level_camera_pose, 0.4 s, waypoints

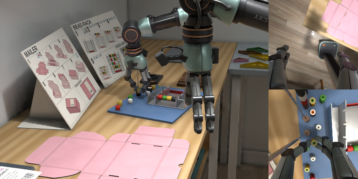R 6 547 1645, 10 98 18, 88 0 -48, 8, tips 0 -13 145, 12 12 146, -12 12 147. L 119 338 856, 0 100 0, -8 0 100, 126, tips 0 75 145, 12 -74 147, -12 -74 147. Base. Camera 599, -1 32 95, 100 2 0
R501637661510598518588500452008t500500500i500500500m500500500 L530584464500600500492500600126t500500500i500500500m500500500 B500500500

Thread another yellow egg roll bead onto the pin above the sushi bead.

R501614660512598516581500441000t500508497i500496499m500494497
